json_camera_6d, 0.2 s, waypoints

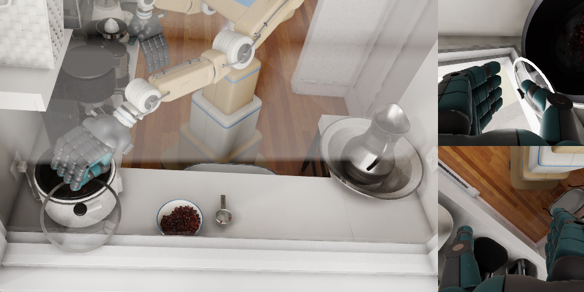R -312 -397 1760, -12 64 76, 69 61 -40, 156, tips 0 -96 181, 43 93 184, 14 93 184, -14 93 184, -43 93 184. L -368 72 1076, -64 76 -4, 27 27 92, 39, tips 0 34 181, 43 -31 183, 14 -31 183, -14 -31 183, -43 -31 183. Camera 1166, 12 -64 -76
{"right": {"position": [-0.312, -0.397, 1.760], "rotation": [0.716, -0.478, 0.509, 0.688, 0.606, -0.400], "gripper": 0.156, "thumb": [0.000, -0.096, 0.181], "index": [0.043, 0.093, 0.184], "middle": [0.014, 0.093, 0.184], "ring": [-0.014, 0.093, 0.184], "little": [-0.043, 0.093, 0.184]}, "left": {"position": [-0.368, 0.072, 1.076], "rotation": [-0.716, -0.584, 0.381, 0.271, 0.271, 0.924], "gripper": 0.039, "thumb": [0.000, 0.034, 0.181], "index": [0.043, -0.031, 0.183], "middle": [0.014, -0.031, 0.183], "ring": [-0.014, -0.031, 0.183], "little": [-0.043, -0.031, 0.183]}}

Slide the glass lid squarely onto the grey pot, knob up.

{"right": {"position": [-0.312, -0.397, 1.760], "rotation": [0.716, -0.478, 0.508, 0.688, 0.605, -0.400], "gripper": 0.156, "thumb": [0.000, -0.096, 0.181], "index": [0.043, 0.093, 0.184], "middle": [0.014, 0.093, 0.184], "ring": [-0.014, 0.093, 0.184], "little": [-0.043, 0.093, 0.184]}, "left": {"position": [-0.369, 0.076, 1.079], "rotation": [-0.716, -0.584, 0.381, 0.270, 0.271, 0.924], "gripper": 0.040, "thumb": [0.000, 0.035, 0.180], "index": [0.043, -0.031, 0.183], "middle": [0.014, -0.031, 0.183], "ring": [-0.014, -0.031, 0.183], "little": [-0.043, -0.031, 0.183]}}
